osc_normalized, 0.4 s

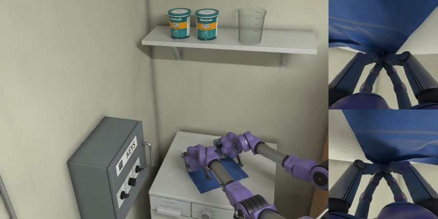R 946 -91 906, 78 3 -63, 44 70 57, 4, tips 0 -14 174, 11 0 173, 0 10 173, -9 -2 172. L 946 103 908, 77 -9 -63, -45 62 -64, 3, tips 0 13 176, 12 -2 175, 0 -10 174, -8 1 173. Camera -308 838 2087, 77 -37 -51, -46 -88 -6

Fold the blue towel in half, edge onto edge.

[0.037, -0.003, -0.037, -0.015, -0.028, -0.005, 1.00, 0.000, 0.000, 0.000, 0.000, 0.000, 0.000, 0.000, 0.000, 0.000, 0.000, 0.000, 0.000, 0.045, 0.003, -0.041, 0.010, -0.021, 0.007, 1.00, 0.000, 0.010, 0.006, 0.017, -0.002, 0.012, 0.001, -0.018, 0.016, -0.016, 0.000, 0.012]
